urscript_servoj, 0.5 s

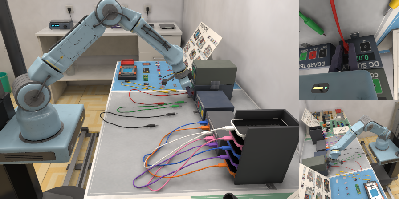R joints -32 47 -19 86 6 29 3, 689 201 41, 42 1 -91, 0 100 0, 17. Torso joints 489. Base. Camera 461 -761 532, 4 87 -48, 100 -4 0
servoj([-0.5540, 0.8274, -0.3356, 1.5062, 0.1027, 0.5021, 0.0529])
rq_move(195)
set_torso([0.489])
set_base([0.000, 0.000, 0.0000])

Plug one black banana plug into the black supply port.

servoj([-0.4970, 0.6526, -0.2836, 1.7351, 0.0990, 0.4115, -0.0316])
set_base([0.000, 0.000, -0.0001])
